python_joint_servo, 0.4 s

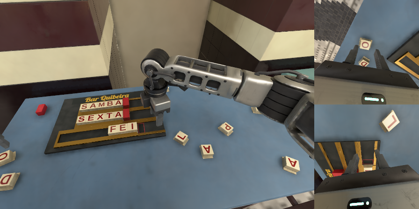R joints 73 11 -81 83 -108 93 139, 451 3 66, 1 0 -100, -93 -36 -1, 48. L joints 92 94 -105 104 87 -77 -137, 328 485 67, 0 0 -100, 53 -85 0, 48. Torso joints 414. Base. Head 0 46. Camera 121 0 468, 70 0 -72, 0 -100 0
right.servo_j([1.272, 0.196, -1.412, 1.454, -1.883, 1.629, 2.425])
right.gripper.move(0.048)
left.servo_j([1.603, 1.635, -1.840, 1.824, 1.512, -1.345, -2.387])
left.gripper.move(0.048)
torso.move(0.414)
base.move(0.000, 0.000, 0.000)
head.move(0.000, 0.801)

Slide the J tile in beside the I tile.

right.servo_j([1.278, 0.507, -1.400, 1.568, -1.833, 1.594, 1.972])
left.servo_j([1.602, 1.636, -1.840, 1.826, 1.506, -1.340, -2.380])
